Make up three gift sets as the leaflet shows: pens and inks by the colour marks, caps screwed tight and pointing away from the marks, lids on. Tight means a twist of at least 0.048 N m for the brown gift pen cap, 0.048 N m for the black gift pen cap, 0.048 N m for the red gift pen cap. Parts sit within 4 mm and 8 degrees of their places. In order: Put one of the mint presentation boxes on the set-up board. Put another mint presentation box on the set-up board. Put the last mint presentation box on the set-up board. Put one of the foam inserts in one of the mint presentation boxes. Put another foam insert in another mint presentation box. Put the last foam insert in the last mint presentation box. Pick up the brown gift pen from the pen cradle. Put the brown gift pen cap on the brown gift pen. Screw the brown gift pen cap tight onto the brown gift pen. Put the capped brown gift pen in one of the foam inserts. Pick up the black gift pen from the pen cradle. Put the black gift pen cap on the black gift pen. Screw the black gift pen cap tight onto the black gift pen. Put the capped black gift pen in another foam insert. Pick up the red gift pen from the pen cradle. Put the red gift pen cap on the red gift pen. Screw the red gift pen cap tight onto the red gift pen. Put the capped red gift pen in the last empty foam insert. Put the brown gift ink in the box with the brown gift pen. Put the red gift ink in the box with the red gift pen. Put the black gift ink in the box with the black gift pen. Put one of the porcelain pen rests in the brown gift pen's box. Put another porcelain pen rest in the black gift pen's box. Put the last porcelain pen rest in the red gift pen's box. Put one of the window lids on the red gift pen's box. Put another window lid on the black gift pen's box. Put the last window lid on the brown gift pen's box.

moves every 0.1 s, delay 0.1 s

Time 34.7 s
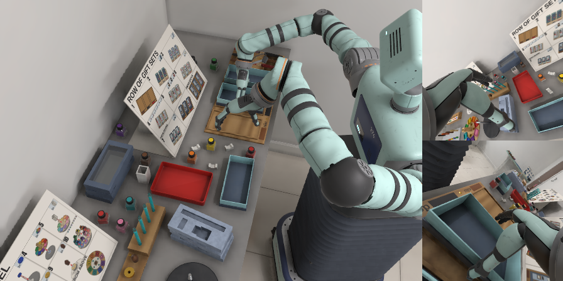C553 R534778516498600499476498403080t513481599i517597599m503598600e608714549 L522694410500600500600500504081t513510603i518411604m503410605e566650338

hold
R501495499
R501491499
R501483497500501500500
R501477494500502500500i500501500m500501500
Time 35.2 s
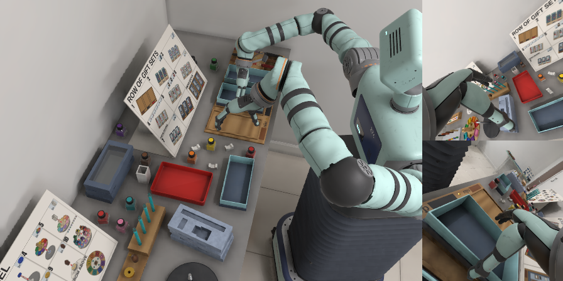C553 R534774516498600499475498403080t513481599i517597599m503598600e608712549 L521694410500600500600500504081t513510603i518411604m503410605e566650338

R501478486500506499500
R499482475499511498500
R498490463498517497500
R497497454498521496500
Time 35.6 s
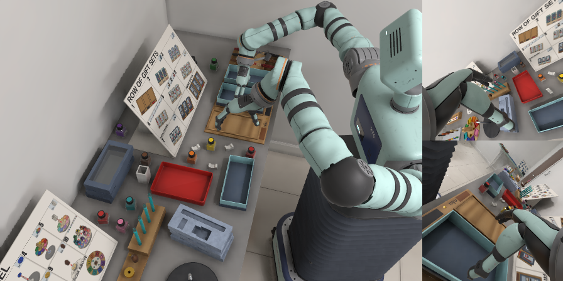C553 R534767508500600499463499407080t513481599i517598599m503599601e608707550 L522694410500600500600500504081t513510603i518411604m503410605e566650338

R497500451498522496500
R498501451497522496500
R498501450496522496500
R498501450496523497500
